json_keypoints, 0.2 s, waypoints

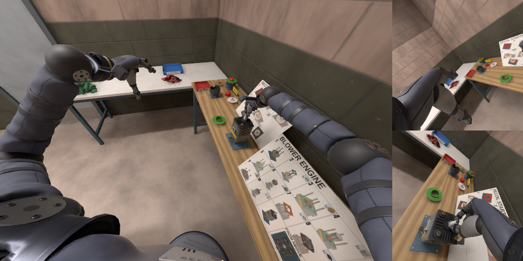R 757 -95 1078, 2 0 -100, 97 25 2, 1, tips 15 36 125, 16 59 126, 6 45 69, -10 42 62, -22 41 55. L 519 329 1325, 47 -5 -88, -88 8 -47, 96, tips 15 13 123, 24 -106 124, 6 -106 126, -10 -40 66, -22 -39 60. Base. Camera 128 22 1554, 66 19 -72, 27 -96 0
{"right": {"points": [753.9, -95.0, 1198.0, 746.9, -97.8, 1077.8, 766.8, -92.7, 1078.3], "thumb": [14.7, 36.4, 125.2], "index": [15.8, 58.8, 125.8], "middle": [6.3, 45.2, 69.2], "ring": [-9.8, 42.2, 62.0], "little": [-21.8, 40.8, 55.3]}, "left": {"points": [463.0, 334.8, 1431.3, 467.8, 333.9, 1298.1, 569.9, 324.9, 1352.3], "thumb": [14.8, 12.7, 122.8], "index": [23.9, -106.0, 124.2], "middle": [6.4, -105.9, 125.7], "ring": [-9.7, -40.2, 66.1], "little": [-21.6, -39.0, 59.6]}, "base": [0.0, 0.0, 0.000]}

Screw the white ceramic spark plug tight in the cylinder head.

{"right": {"points": [753.6, -94.8, 1198.1, 744.2, -98.3, 1077.8, 769.1, -91.8, 1078.5], "thumb": [15.7, 33.4, 125.2], "index": [16.8, 62.8, 125.9], "middle": [6.3, 45.1, 68.3], "ring": [-9.8, 42.2, 62.1], "little": [-21.6, 40.8, 55.3]}, "left": {"points": [462.8, 334.8, 1431.4, 467.6, 333.9, 1298.2, 569.7, 324.9, 1352.4], "thumb": [14.8, 12.8, 123.1], "index": [23.8, -106.3, 124.2], "middle": [6.4, -105.7, 125.6], "ring": [-9.8, -40.3, 65.4], "little": [-20.6, -39.1, 59.1]}}
